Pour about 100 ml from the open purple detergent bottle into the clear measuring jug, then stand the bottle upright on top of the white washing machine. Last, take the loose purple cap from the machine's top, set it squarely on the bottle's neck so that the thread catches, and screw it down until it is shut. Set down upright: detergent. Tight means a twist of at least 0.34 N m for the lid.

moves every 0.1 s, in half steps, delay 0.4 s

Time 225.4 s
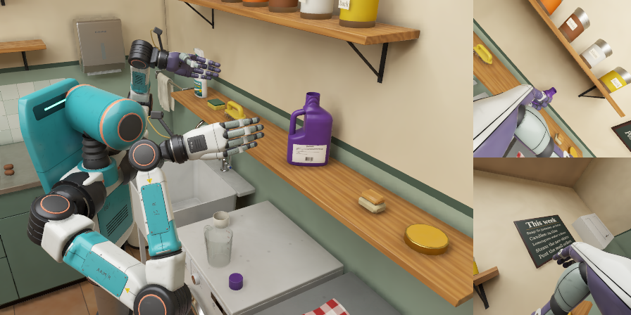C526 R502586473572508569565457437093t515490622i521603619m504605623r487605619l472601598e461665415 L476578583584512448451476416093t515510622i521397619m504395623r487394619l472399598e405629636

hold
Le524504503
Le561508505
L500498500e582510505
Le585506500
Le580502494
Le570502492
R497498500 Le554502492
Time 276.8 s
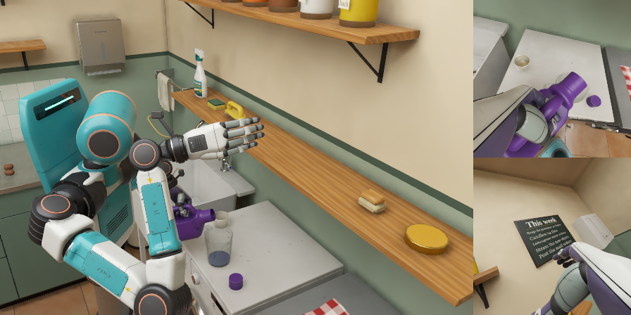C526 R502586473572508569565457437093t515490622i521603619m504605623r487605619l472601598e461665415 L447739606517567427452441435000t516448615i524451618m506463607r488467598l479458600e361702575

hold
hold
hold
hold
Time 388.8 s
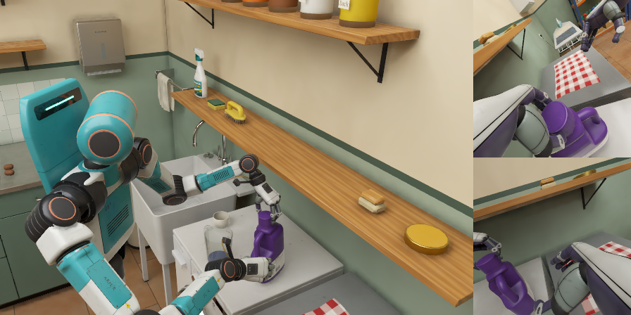C526 R517729526505557582600500494070t515505622i521590623m504590623r488591620l472590604e445695419 L529726587499600501423498563046t515482622i526417623m505423622r492471564l483469556e437706602

R494498497 L496484499498500498500
hold
L494484497
hold
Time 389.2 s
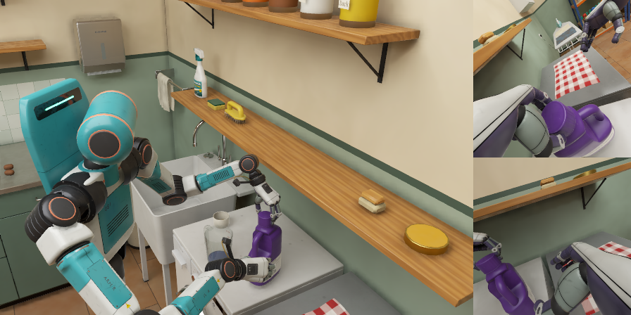C526 R517730526505557582600500494070t515505622i521590623m504590623r488591620l472590604e445695419 L528727587498600501423498563046t516481622i526417623m505423622r492471564l483469556e437706602

L496486497498500500500
hold
hold
hold
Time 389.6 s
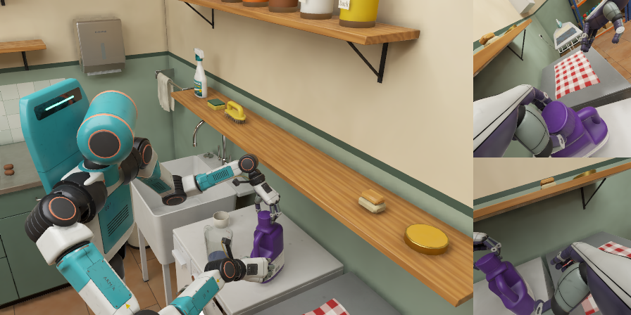C526 R517730525505557582600500494070t515505622i521590623m504590623r488591620l472590604e445695419 L528726587499600501423499563046t516482622i526417623m505423622r492471564l483469556e436706602

hold
hold
hold
hold
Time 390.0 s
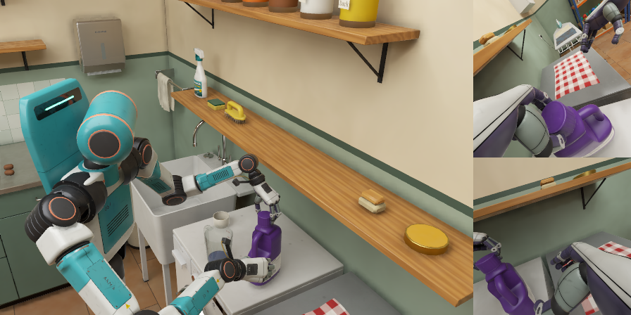C526 R517730525505557582600500494070t515505622i521590623m504590623r488591620l472590604e445695419 L528726587498600500423499564046t516481622i526417623m505423622r492471564l483469556e437706602

hold
hold
hold
hold
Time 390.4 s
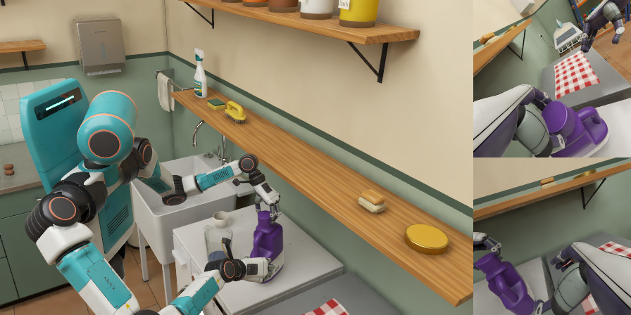C526 R517730526505557582600500494070t515505622i521590623m504590623r488591620l472590604e445695419 L528726587499600501423499563046t516482622i526417623m505423622r492471564l483469556e437706602

hold
hold
hold
hold
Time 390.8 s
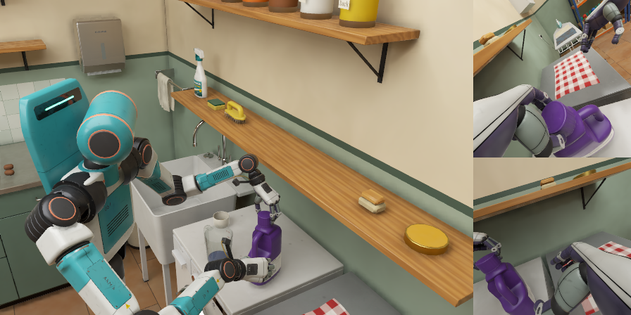C526 R517730525505557582600500494070t515505622i521590623m504590623r488591620l472590604e445695419 L528726587498600500423499564046t516481622i526417623m505423622r492471564l483469556e437706602

hold
hold
hold
hold
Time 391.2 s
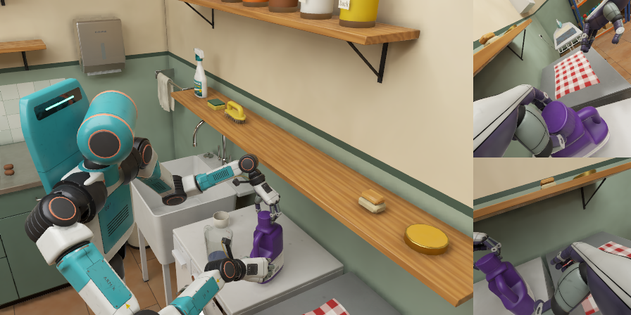C526 R517730526505557582600500494070t515505622i521590623m504590623r488591620l472590604e445695419 L528726587499600500423499563046t516482622i526417623m505423622r492471564l483469556e437706602

hold
L498488500498500500500
L498490500500500502500
L498492498499500504500
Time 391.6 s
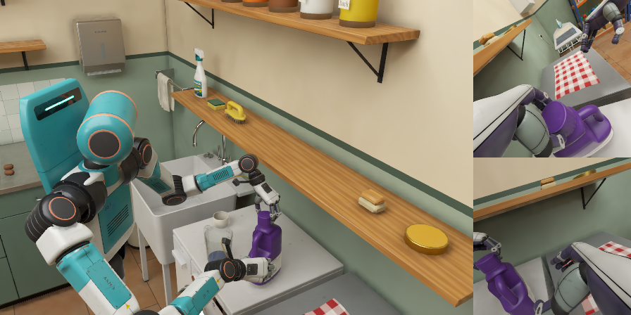C526 R517730525505557582600500494070t515505622i521590623m504590623r488591620l472590604e445695419 L528726587499600500423499564046t516481622i526417623m505423622r492471564l483469556e437706602

L498494498499500506500
L498494498
L498494498498500502500
L496494497
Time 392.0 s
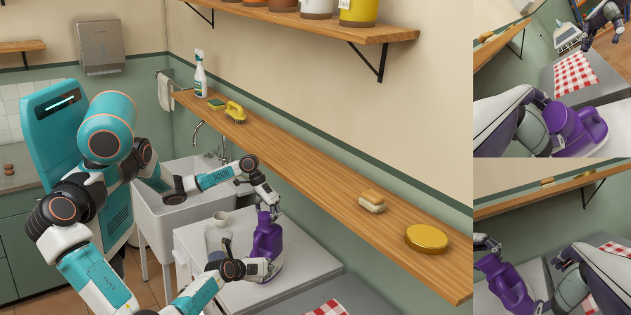C526 R517730526505557582600500494070t515505622i521590623m504590623r488591620l472590604e445695419 L528727587497600501423497563046t516482622i526417623m505423622r492471564l483469556e437706602

L496492499
L498492500500500500500
L498492500
L496494497
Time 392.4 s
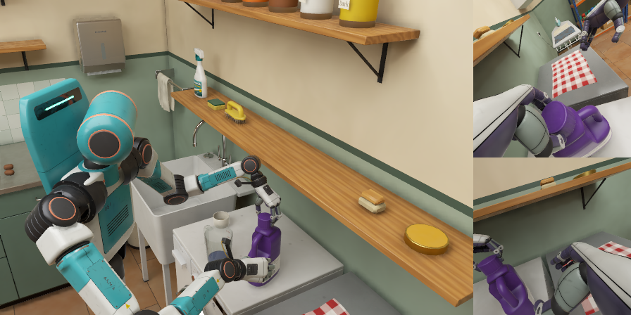C526 R517730525505557582600500494070t515505622i521590623m504590623r488591620l472590604e445695419 L528729587494600500423495564046t516481622i526417623m505423622r492471564l483469556e438706602

L496496497
hold
L496498499
L496500499
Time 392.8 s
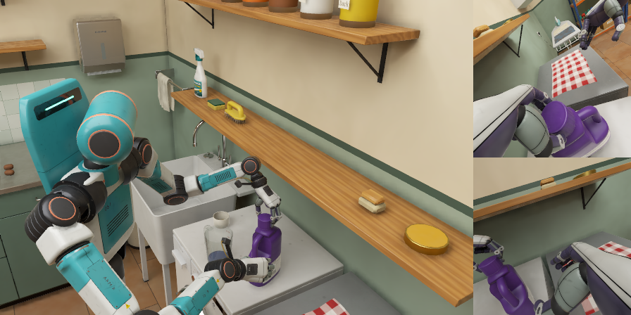C526 R517730525505557582600500494070t515505622i521590623m504590623r488591620l472590604e445695419 L528729587494600500423495564046t516481622i526417623m505423622r492471564l483469556e438706602

L498486500
L496486497
hold
hold
